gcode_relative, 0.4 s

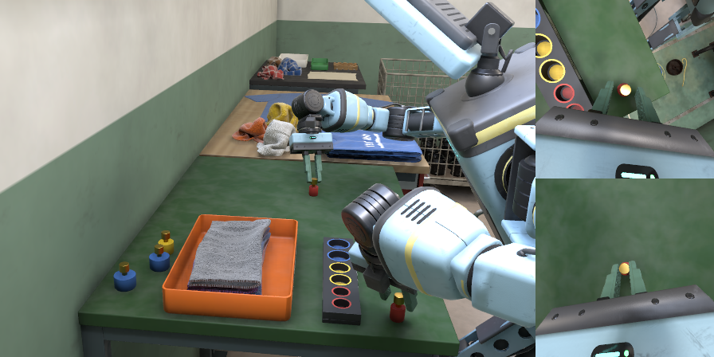R 467 -301 48, -16 48 -86, 94 33 1, 16. L 285 264 45, -28 -40 -87, -82 57 1, 39. Base. Camera 395 1073 530, 13 -93 -33, -99 -15 2

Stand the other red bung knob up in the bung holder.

T1 G91 G1 X0.0 Y0.0 Z0.0 A0.0 B0.0 C0.0 S0.0
T2 G91 G1 X0.0 Y0.0 Z0.0 A0.0 B0.0 C0.0 S0.1
